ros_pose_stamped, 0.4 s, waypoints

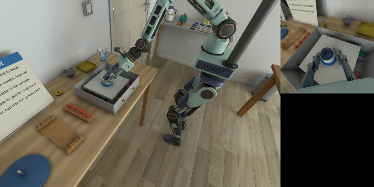R 532 476 98, 53 47 -70, 67 -75 0, 53. Base. Camera 107 1002 641, 26 -66 -70, -89 -44 9
pose: {position: {x: 0.5321, y: 0.4764, z: 0.0984}, orientation: {x: -0.862, y: -0.330, z: -0.359, w: 0.136}}
gripper: {position: 0.0527}
base: {forward: 0.0000, left: 0.0000, turn_left: 0.000}

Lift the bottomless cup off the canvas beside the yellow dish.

pose: {position: {x: 0.5344, y: 0.4755, z: 0.1444}, orientation: {x: -0.862, y: -0.330, z: -0.359, w: 0.136}}
gripper: {position: 0.0511}
base: {forward: 0.0000, left: -0.0001, turn_left: 0.000}
